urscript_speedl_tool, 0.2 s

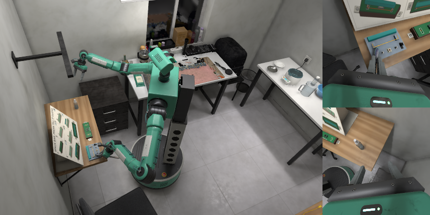R -582 1447 1554, -27 87 -42, -85 -1 53, 70. L -289 1614 898, -58 81 8, 13 0 99, 6. Base. Camera 2459, 8 75 66, 99 -11 0

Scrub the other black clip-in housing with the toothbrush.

speedl(in_tool([0.000, -0.002, -0.003, 0.00, 0.00, 0.00]), a=5) # right
rq_move(94) # right
speedl(in_tool([0.018, 0.001, 0.008, 0.00, 0.00, 0.00]), a=5) # left
rq_move(255) # left
set_base([0.000, 0.000, 0.00])
